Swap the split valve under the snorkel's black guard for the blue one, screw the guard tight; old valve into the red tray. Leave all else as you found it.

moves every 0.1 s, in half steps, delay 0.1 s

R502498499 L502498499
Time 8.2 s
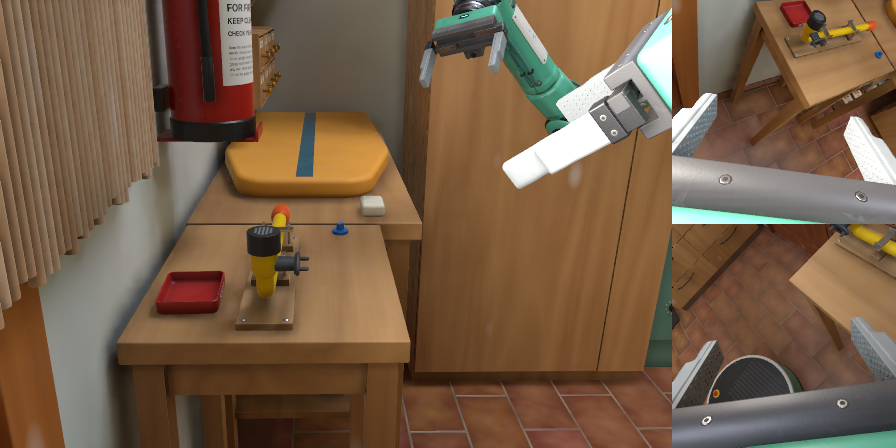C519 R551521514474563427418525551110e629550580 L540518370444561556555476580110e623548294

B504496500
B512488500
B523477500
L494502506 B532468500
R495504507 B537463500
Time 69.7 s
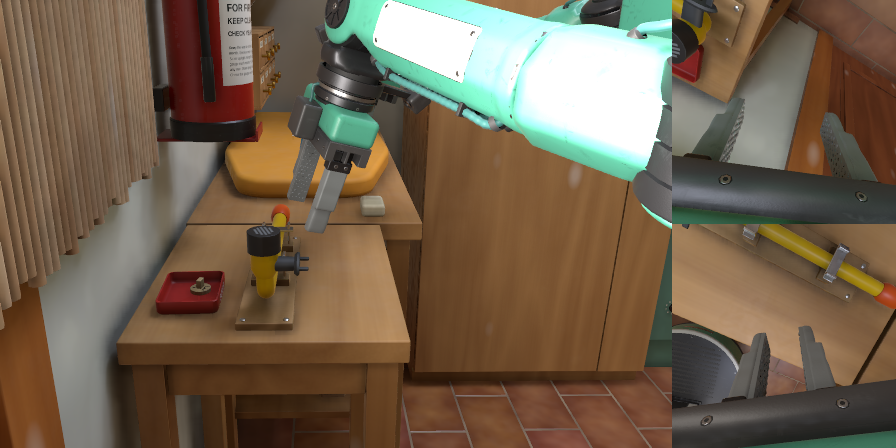C519 R506547501472596497442485580026e551525584 L492549417469595506531517406066e557511335

hold
hold
hold
hold
hold
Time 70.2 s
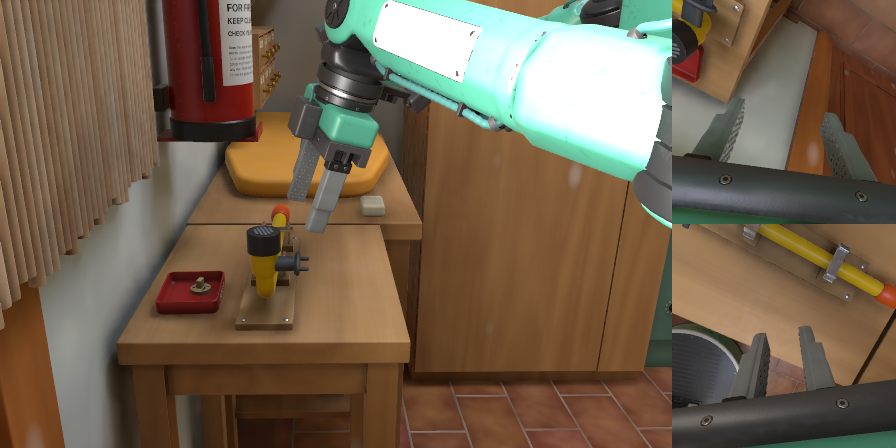C519 R506547501472596497442485580026e551525584 L492549417469595506531516406066e557511335

done
